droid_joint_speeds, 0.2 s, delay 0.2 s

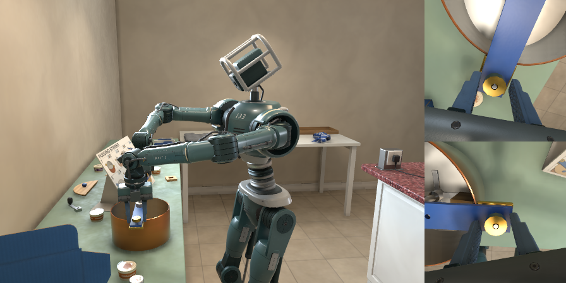R joints 95 20 -106 84 -83 76 61, 500 -66 147, 0 0 -100, 2 -100 0, 41. L joints 92 30 -103 69 96 -79 -61, 571 198 143, -1 -1 -100, -99 15 0, 41. Torso joints 489. Base. Camera 729 1300 654, -36 -91 -22, -93 36 1

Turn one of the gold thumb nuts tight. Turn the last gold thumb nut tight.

[-0.07, 0.01, 0.07, 0.00, -0.07, 0.04, -1.97, 0.63, -0.02, 0.02, 0.01, 0.02, -0.03, 0.03, 1.95, 0.63, 0.011, 0.000, 0.000, 0.00]
